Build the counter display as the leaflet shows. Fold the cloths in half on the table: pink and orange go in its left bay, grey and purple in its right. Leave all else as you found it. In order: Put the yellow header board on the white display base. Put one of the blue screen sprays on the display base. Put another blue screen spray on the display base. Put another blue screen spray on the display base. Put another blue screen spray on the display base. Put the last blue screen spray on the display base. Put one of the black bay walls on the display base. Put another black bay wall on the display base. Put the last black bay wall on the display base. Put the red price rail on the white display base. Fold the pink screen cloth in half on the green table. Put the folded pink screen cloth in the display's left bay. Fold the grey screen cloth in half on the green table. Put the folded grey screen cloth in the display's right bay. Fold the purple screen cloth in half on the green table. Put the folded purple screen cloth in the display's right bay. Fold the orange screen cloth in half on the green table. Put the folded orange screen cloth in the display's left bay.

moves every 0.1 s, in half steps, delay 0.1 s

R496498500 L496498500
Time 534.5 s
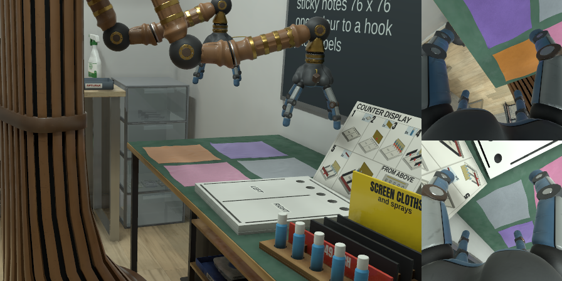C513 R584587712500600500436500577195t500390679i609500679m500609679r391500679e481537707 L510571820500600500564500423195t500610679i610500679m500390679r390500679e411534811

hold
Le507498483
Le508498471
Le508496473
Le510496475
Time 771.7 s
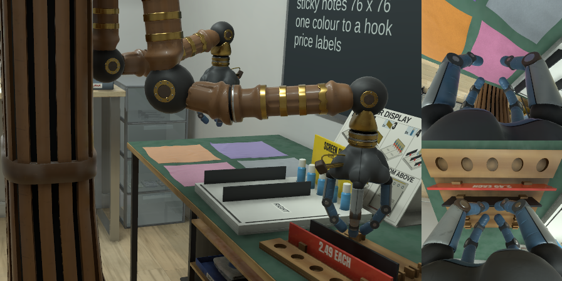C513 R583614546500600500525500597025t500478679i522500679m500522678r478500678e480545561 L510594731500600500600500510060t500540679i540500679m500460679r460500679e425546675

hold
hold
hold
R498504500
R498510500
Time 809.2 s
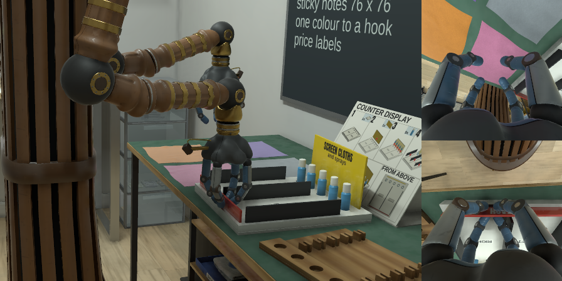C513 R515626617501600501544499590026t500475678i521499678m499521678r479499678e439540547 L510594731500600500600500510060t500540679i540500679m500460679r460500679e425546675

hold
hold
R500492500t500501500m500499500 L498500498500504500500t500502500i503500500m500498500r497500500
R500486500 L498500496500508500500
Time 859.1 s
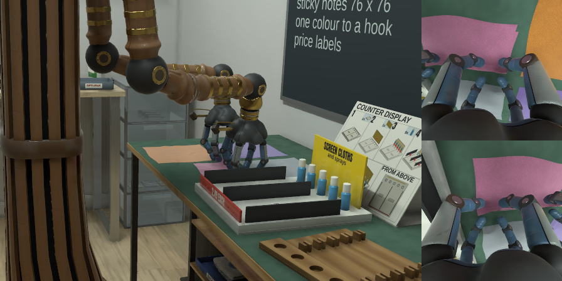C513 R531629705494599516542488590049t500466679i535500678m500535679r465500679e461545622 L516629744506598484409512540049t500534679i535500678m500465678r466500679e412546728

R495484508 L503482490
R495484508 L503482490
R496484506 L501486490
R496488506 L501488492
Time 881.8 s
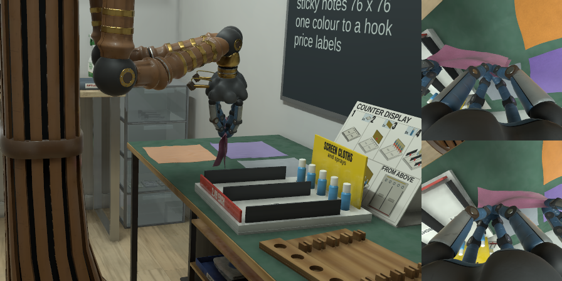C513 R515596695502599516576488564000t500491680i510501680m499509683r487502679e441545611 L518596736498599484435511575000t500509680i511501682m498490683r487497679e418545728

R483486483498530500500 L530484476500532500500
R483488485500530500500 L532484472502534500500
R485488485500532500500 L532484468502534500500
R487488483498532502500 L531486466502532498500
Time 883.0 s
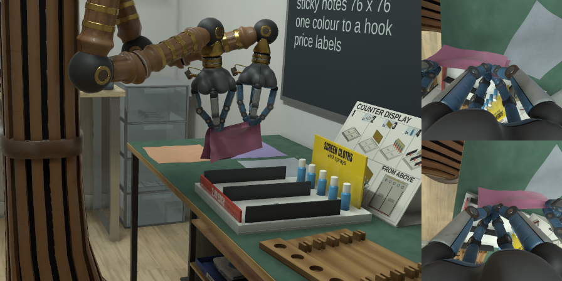C513 R508589684511599510599490496000t500491680i510501680m499509683r487502679e428543606 L538589712489599490503510599000t500509680i511501682m499490683r487496679e443540723

R502498474500532500500t500524484i469500477m501461474r529498480 L531496436500532498500
R504500470498532500500 L531498430500532498500
R507500464500530500500 L532498426500532498500
R511500463500526500500 L530500428498526500500
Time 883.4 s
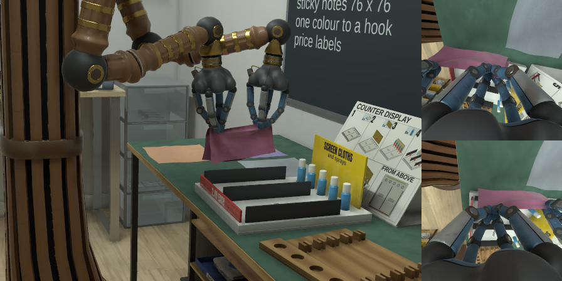C513 R509589678513599506595490471000t500491680i510501680m499509683r488503679e424542606 L545589697487599494528510596000t500509680i511501682m499490683r487496679e452536719

R511504463500520500500 L525502436498520500500
R511514467498512500500 L518512453
R506524474 L510522469500504498500
R503526484 L503524482
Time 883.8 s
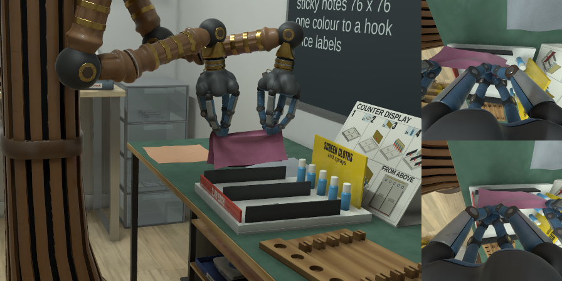C513 R512590669513599505589490456000t500491680i510501680m499509683r488503679e420541605 L550590683486599496542510590000t500509680i511501682m499490683r487496679e460532714

R501522492 L500520494
R498512498 L500510500498498498500
hold
L498498502
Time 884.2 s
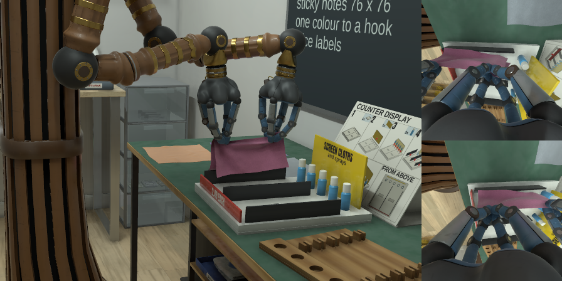C513 R513595667514599504589490456000t500491680i510501680m499509683r488503679e419541605 L551595681486599496543510590000t500509680i511501682m499490683r487496679e461532713

hold
hold
hold
hold
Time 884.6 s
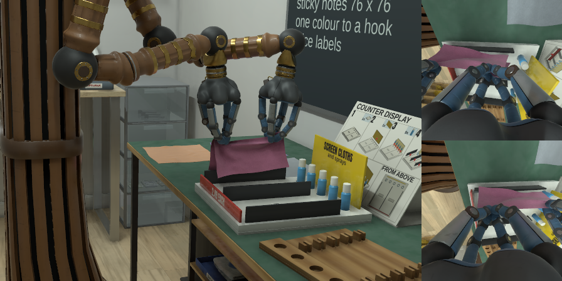C513 R513595667514599504589490456000t500491680i510501680m499509683r488503679e419541605 L551595681487599495542510590000t500509680i511501682m499490683r487496679e461532713

hold
hold
hold
hold
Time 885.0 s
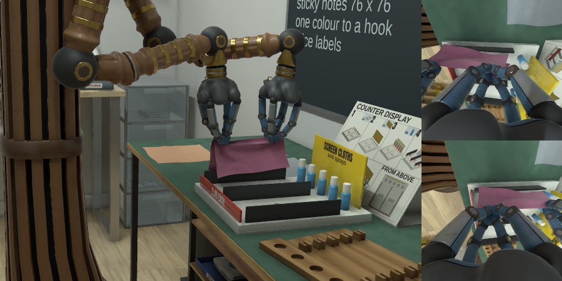C513 R513595667514599504589490456000t500491680i510501680m499509683r488503679e419541605 L551595681487599495542510590000t500509680i511501682m499490683r487496679e461532713

hold
hold
hold
hold
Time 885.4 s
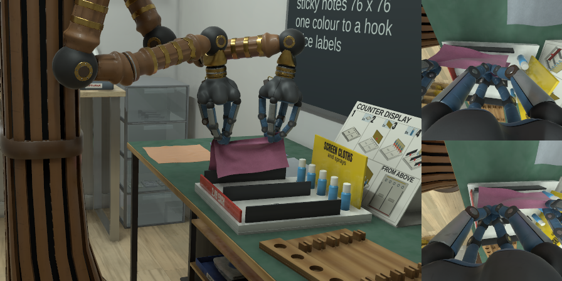C513 R513595667514599504589490457000t500491680i510501680m499509683r488503679e419541605 L551595681487599495542510590000t500509680i511501682m499490683r487496679e461532713

hold
hold
hold
hold
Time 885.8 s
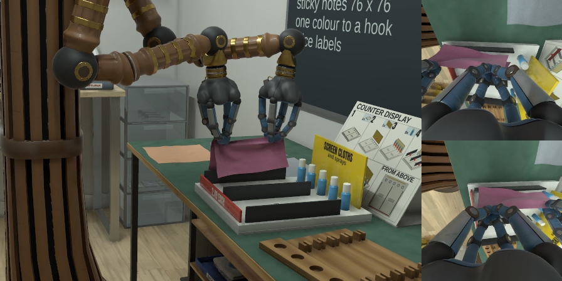C513 R513595667514599504589490457000t500491680i510501680m499509683r488503679e419541605 L551595681487599495542510590000t500509680i511501682m499490683r487496679e461532713

hold
hold
hold
hold
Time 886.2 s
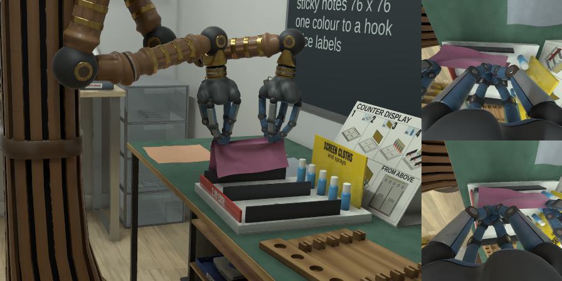C513 R513595667514599504589490457000t500491680i510501680m499509683r488503679e419541605 L551595681487599495542510590000t500509680i511501682m499490683r487496679e461532713

hold
hold
hold
hold
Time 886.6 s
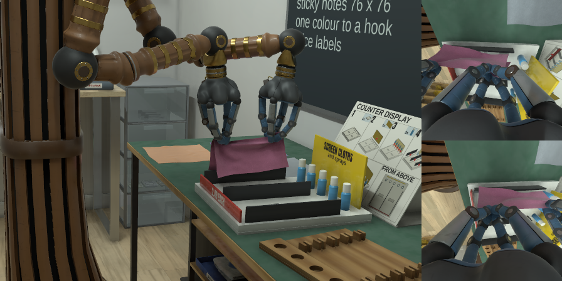C513 R513595667514599504589490457000t500491680i510501680m499509683r488503679e419541605 L551595681487599495542510590000t500509680i511501682m499490683r487496679e461532713

hold
hold
hold
hold
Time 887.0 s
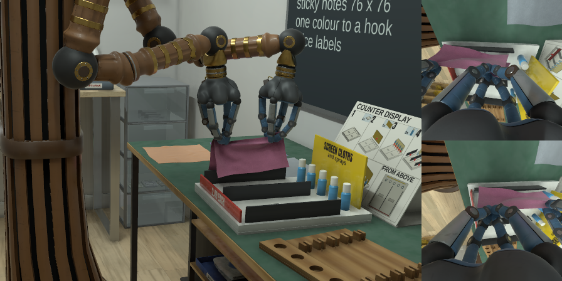C513 R513595667514599504589490457000t500491680i510501680m499509683r488503679e419541605 L551595681487599495542510590000t500509680i511501682m499490683r487496679e461532713

hold
hold
hold
hold
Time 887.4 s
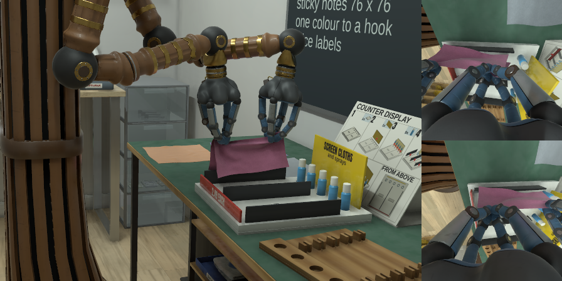C513 R513595667514599504589490457000t500491680i510501680m499509683r488503679e419541605 L551595681487599495542510590000t500509680i511501682m499490683r487496679e461532713

hold
hold
hold
hold
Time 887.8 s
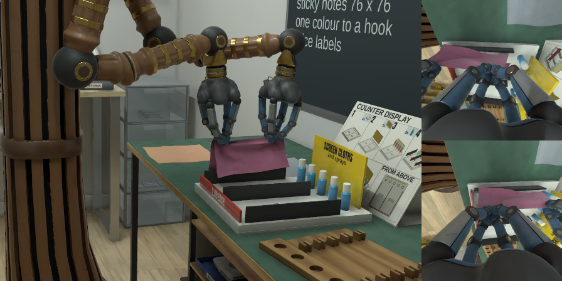C513 R513595667514599504589490457000t500491680i510501680m499509683r488503679e419541605 L551595681487599495542510590000t500509680i511501682m499490683r487496679e461532713

hold
hold
hold
hold
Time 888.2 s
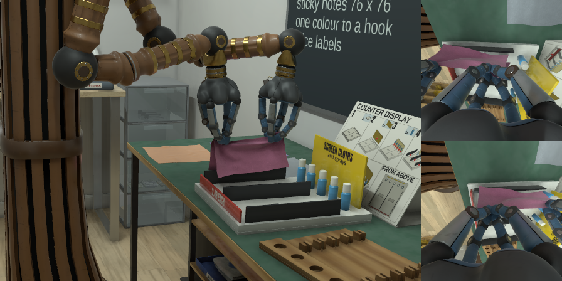C513 R513595667514599504589490457000t500491680i510501680m499509683r488503679e419541605 L551595681487599495542510590000t500509680i511501682m499490683r487496679e461532713

hold
hold
hold
hold
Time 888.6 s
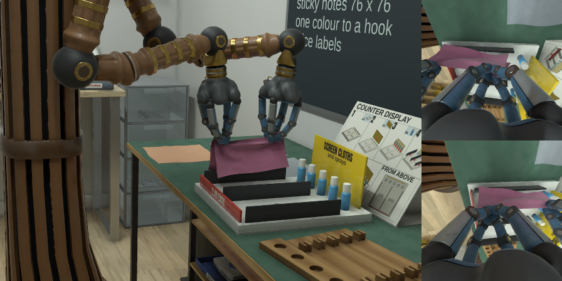C513 R513595667514599504589490457000t500491680i510501680m499509683r488503679e419541605 L551595681487599495542510590000t500509680i511501682m499490683r487496679e461532713

hold
hold
hold
hold
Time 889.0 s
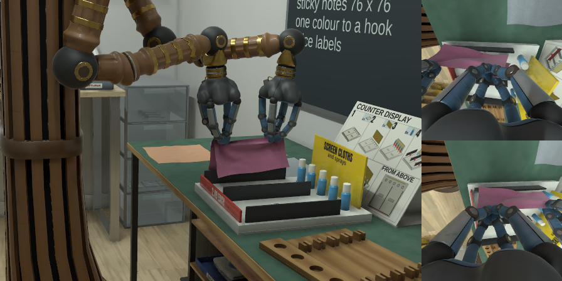C513 R513595667514599504589490457000t500491680i510501680m499509683r488503679e419541605 L551595681487599495542510590000t500509680i511501682m499490683r487496679e461532713

hold
hold
hold
hold
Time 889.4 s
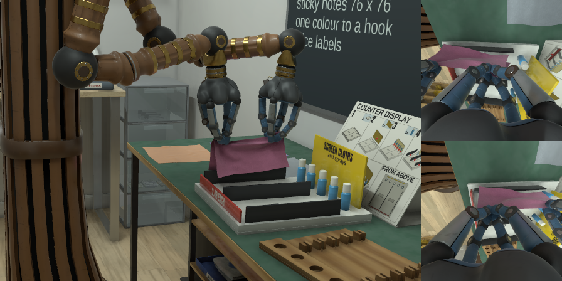C513 R513595667514599504589490457000t500491680i510501680m499509683r488503679e419541605 L551595681487599495542510590000t500509680i511501682m499490683r487496679e461532713

hold
hold
hold
hold
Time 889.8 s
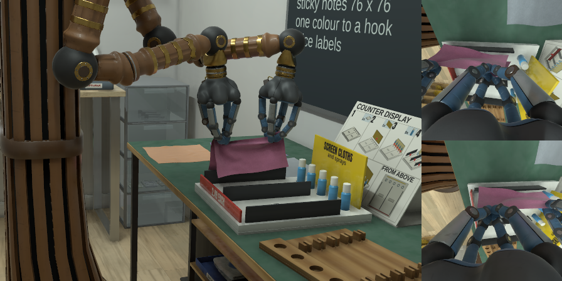C513 R513595667514599504589490457000t500491680i510501680m499509683r488503679e419541605 L551595681487599495542510590000t500509680i511501682m499490683r487496679e461532713

hold
R498498496 L498498496
R499498492 L501496492
R499496486 L501496486
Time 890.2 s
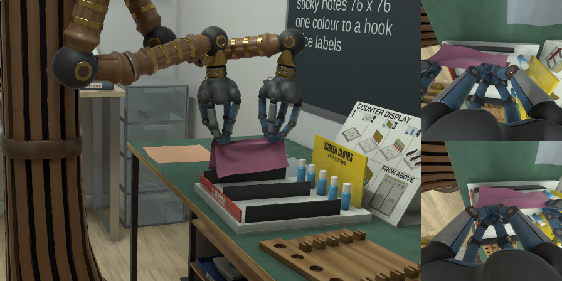C513 R513595666514599504589490457000t500491680i510501680m499509683r488503679e418541605 L551595680487599495542510590000t500509680i511501682m499490683r487496679e461532713

R501496482t500522486i472499480m501464477r526497482 L501496482
R504498478t500523484i469499477m501461474r529497480 L506498478
R506502474502500500500 L508500477
R504512478504500502500 L505510480502500500500
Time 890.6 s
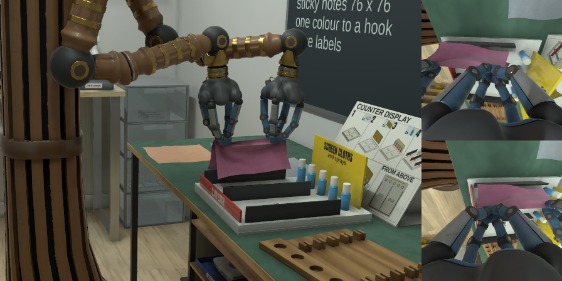C513 R514595662514599505590490457000t500491680i510501680m499509683r488503678e417540604 L553595676487599496542510590000t500509680i511501682m499490683r487496679e463530712

R501520486506500502500t500524485 L503520486506500500500
R501522492506500502500 L501520492506500500500
R498518496506500502500 L500516496506500502500
R498514500504500502500 L498512500506500502500
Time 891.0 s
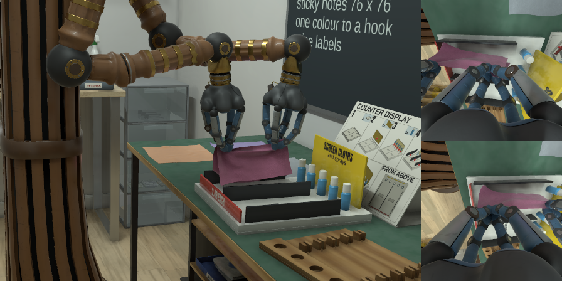C513 R515599659512599509590493456000t500491680i510501680m499509683r488503678e415540604 L554599673485599499542507590000t500509680i511501682m499490683r487496679e465528709

R496508500 L498506500
R496504500502500500500
L498498502
hold
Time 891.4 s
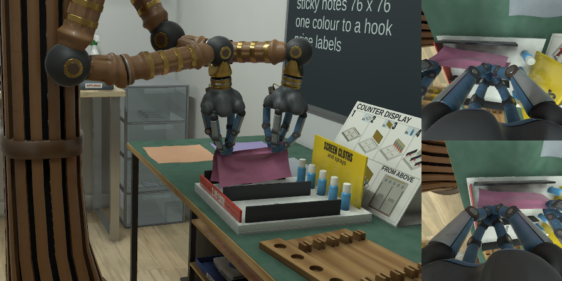C513 R515601659511599511590495456000t500491680i510501680m499509683r488503679e414539604 L554601673484599502542505591000t500509680i511501682m499490683r487496679e467527708

R498498502
hold
hold
hold
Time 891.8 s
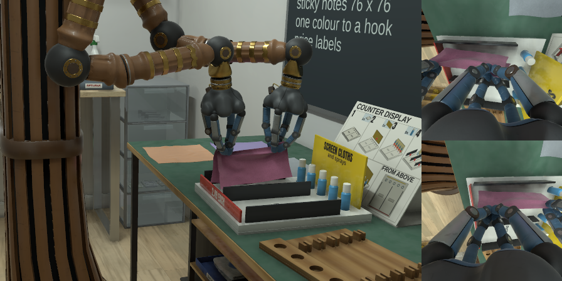C513 R515601659511599511590495456000t500491680i510501680m499509683r488503679e414539604 L554601673484599502542505591000t500509680i511501682m499490683r487496679e467527708

hold
R496498502
hold
hold
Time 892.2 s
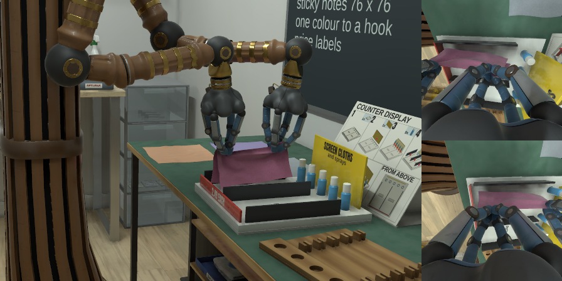C513 R515601659511599511590495456000t500491680i510501680m499509683r488503679e414539604 L554601673484599501542505591000t500509680i511501682m499490683r487496679e467527708

hold
hold
hold
hold
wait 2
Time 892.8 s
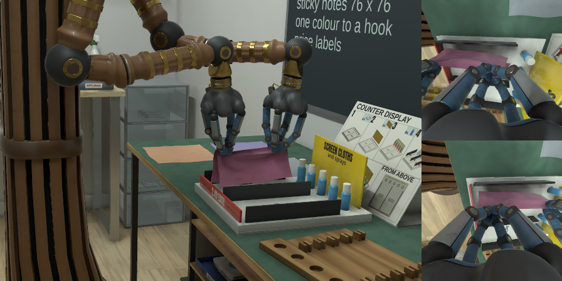C513 R515601659511599511590495456000t500491680i510501680m499509683r488503679e414539604 L554601673484599501542505591000t500509680i511501682m499490683r487496679e467527708

hold
hold
hold
hold
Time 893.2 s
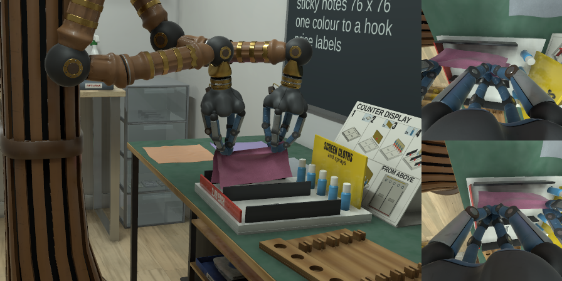C513 R515601659511599511590495456000t500491680i510501680m499509683r488503679e414539604 L554601673484599501542505591000t500509680i511501682m499490683r487496679e467527708

hold
hold
hold
hold
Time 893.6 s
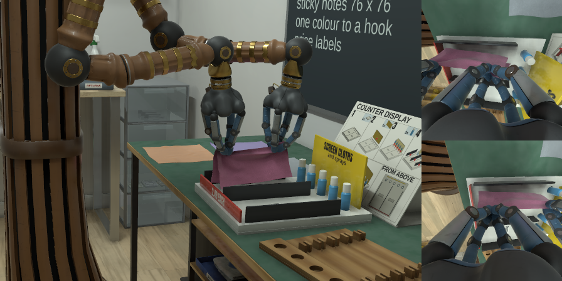C513 R515601659511599511590495456000t500491680i510501680m499509683r488503679e414539604 L554601673484599501542505591000t500509680i511501682m499490683r487496679e467527708

hold
hold
hold
hold
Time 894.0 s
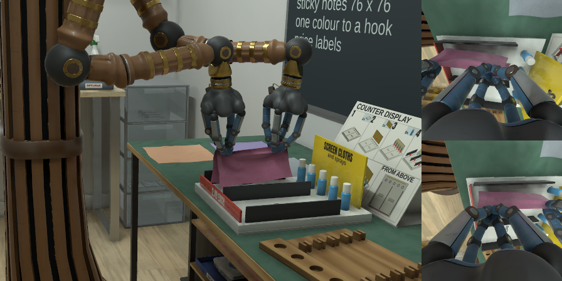C513 R515601659511599511590495456000t500491680i510501680m499509683r488503679e414539604 L554601673484599501542505591000t500509680i511501682m499490683r487496679e467527708

hold
hold
hold
hold
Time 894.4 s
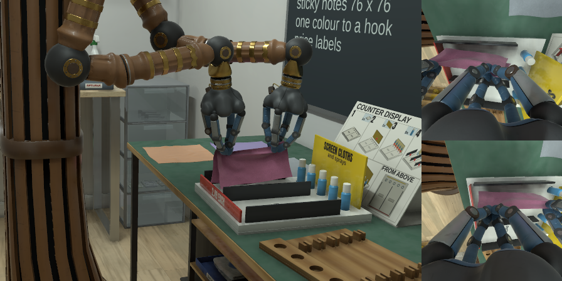C513 R515601659511599511590495456000t500491680i510501680m499509683r488503679e414539604 L554601673484599501542505591000t500509680i511501682m499490683r487496679e467527708

hold
hold
hold
hold
hold
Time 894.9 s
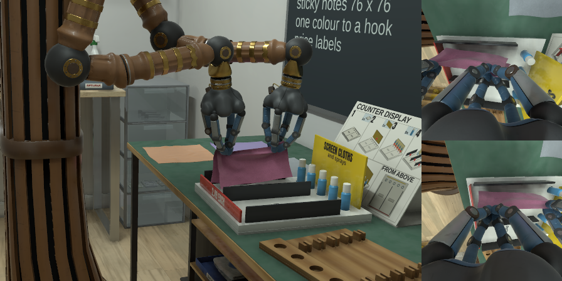C513 R515601659511599511590495456000t500491680i510501680m499509683r488503679e414539604 L554601673484599501542505591000t500509680i511501682m499490683r487496679e467527708

hold
hold
hold
hold
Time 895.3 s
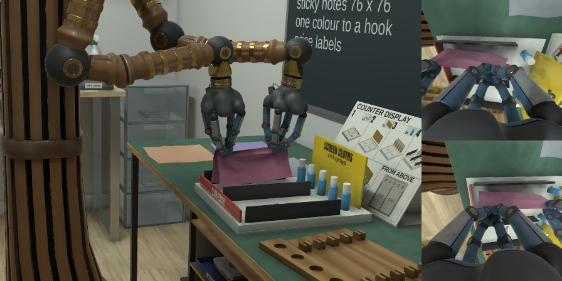C513 R515601659511599511590495456000t500491680i510501680m499509683r488503679e414539604 L554601673484599501542505591000t500509680i511501682m499490683r487496679e467527708

hold
hold
hold
hold
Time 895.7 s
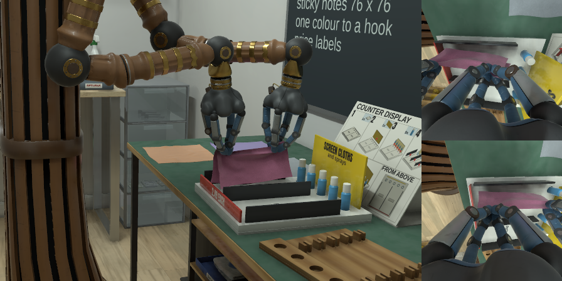C513 R515601659511599511590495456000t500491680i510501680m499509683r488503679e414539604 L554601673484599501542505591000t500509680i511501682m499490683r487496679e467527708

hold
hold
hold
hold
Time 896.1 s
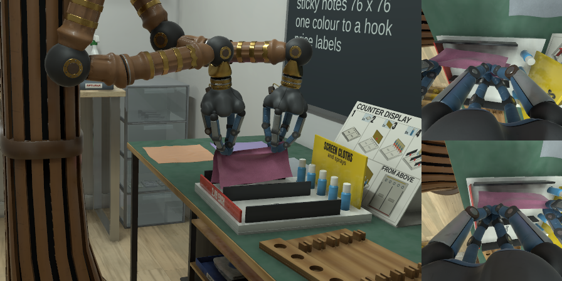C513 R515601659511599511590495456000t500491680i510501680m499509683r488503679e414539604 L554601673484599501542505591000t500509680i511501682m499490683r487496679e467527708

hold
hold
hold
hold
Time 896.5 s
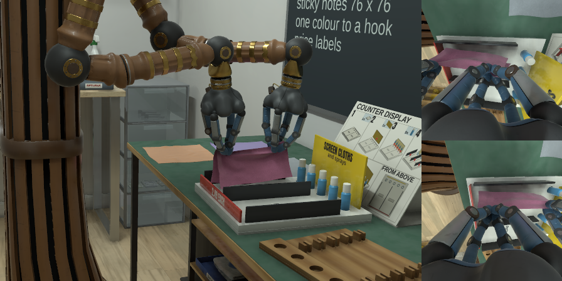C513 R515601659511599511590495456000t500491680i510501680m499509683r488503679e414539604 L554601673484599501542505591000t500509680i511501682m499490683r487496679e467527708

hold
hold
hold
hold
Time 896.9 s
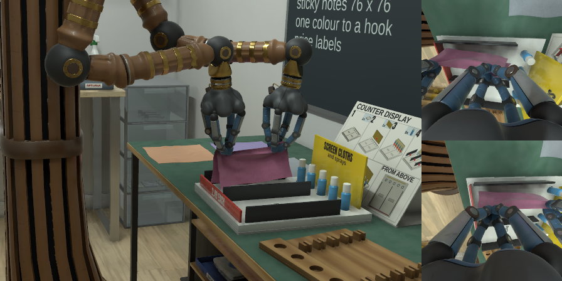C513 R515601659511599511590495456000t500491680i510501680m499509683r488503679e414539604 L554601673484599501542505591000t500509680i511501682m499490683r487496679e467527708

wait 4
R498498506 L498498506
R497496510 L499496510
R497496514500500502500 L499496514502500498500
R499496518 L499496518
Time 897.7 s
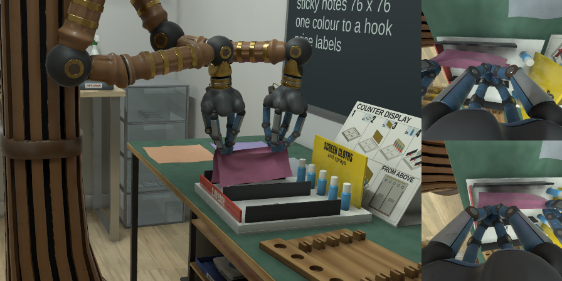C513 R515600660511599511590495456000t500491680i510501680m499509683r488503679e415540604 L554600674485599502542505591000t500509680i511501682m499490683r487496679e467528709

R496500522498500502500 L496500522500502498500
R495506520t500521487i472499481m501464478r526497483 L496506522500502498500
R498516506t500522486i470499479m501462476r527497482 L499516508
R503524490t500523484i469499477m501460474r529497480 L503522490
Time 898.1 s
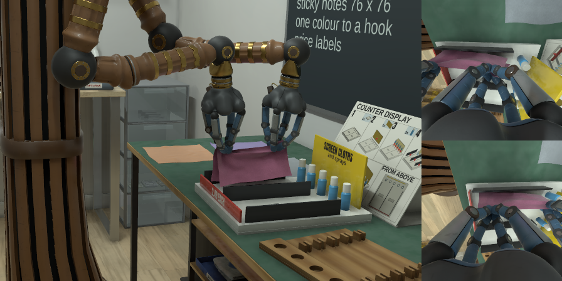C513 R515601664510599510590496456000t500491680i510501680m499509683r488503679e418541605 L554602678486599502543504590000t500509680i511501682m499490683r487496679e465529711

R506526476 L506522478
R508524471 L510522475498500498500
R508522471496500500500t500524485 L510522473494500496500
R508522473490500497500 L508522475492500495500
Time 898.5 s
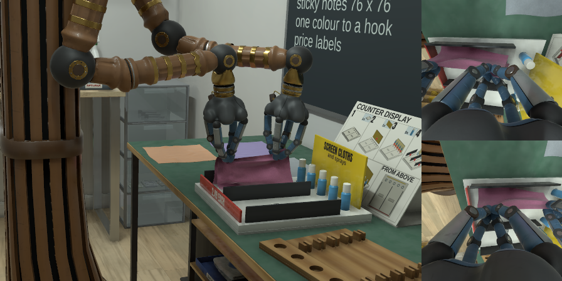C513 R517607659510599510590496456000t500491680i510500680m499509683r488502679e417540605 L556607673486599501543505590000t500509680i511501682m499490683r487496679e468527709

R506524476488500495500 L508522477488500495500
R506524478488500495500 L508520479486500493500
R505522480486500495500 L505518482486498493500
R503518482486500495500 L505516486486498493500
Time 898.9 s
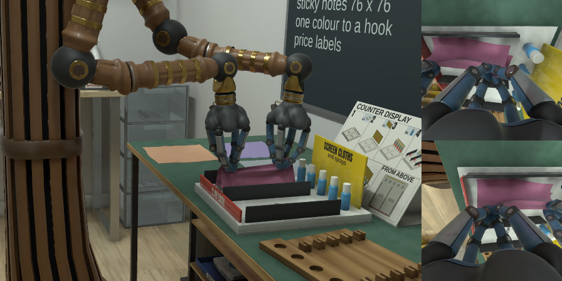C513 R519613654512599502590490457000t500491680i510500680m499509683r488502679e418541605 L558612667489599493543511590000t500509680i511501682m499490683r487496679e469526707

R503516484486500495500 L505516488486500495500
R503516486486500495500 L503516488486500495500
R503514488486500495500 L503514488486500493500
R501514488486500495500 L503514490486500493500
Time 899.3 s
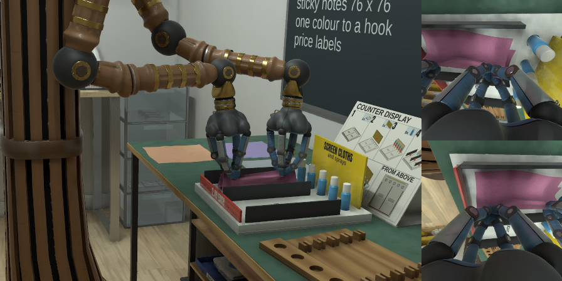C513 R521617650516598492589482459000t500491680i510500680m499509683r488502679e419541604 L559617663492598484543518588000t500509680i511502682m499490683r487496679e468527708

R501516486486500493500 L503512490486500495500
R501516486486502495500 L503514490486500495500
R501516488486502495500 L503514488486500493500
R501514488486500495500 L503514490486500493500
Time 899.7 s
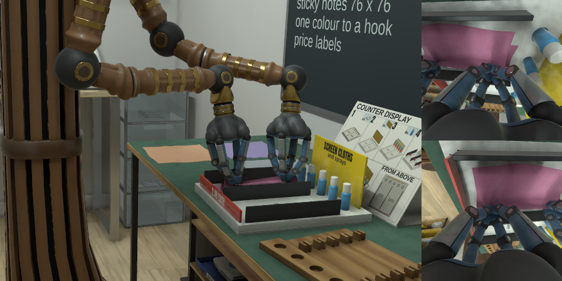C513 R522620647519596482588475460000t500491680i510500680m499509683r488502679e420541605 L560620660496596474544525586000t500509680i511502682m499490683r487496679e466528709

R501512490488500495500 L503512492488500495500
R501510492490500495500 L500508494490500495500
R501508492490500497500 L500506494490500495500
R498506494492500497500 L498506496492500497500
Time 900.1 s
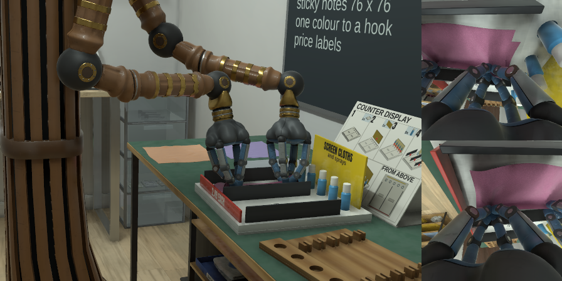C513 R523623644522594474587469463000t500491680i510500680m499509683r488502678e421542605 L561623658499594466545531584000t500509680i511502682m499490683r487496679e465529710

R498504496494500498500t500521487i472500481m501464478r526498483 L500504498494500498500
R498504498t500523485i471500479m501462476r527498481 L500502498
R496502500498500500500t500524484i469500477m501461474r529498480
hold
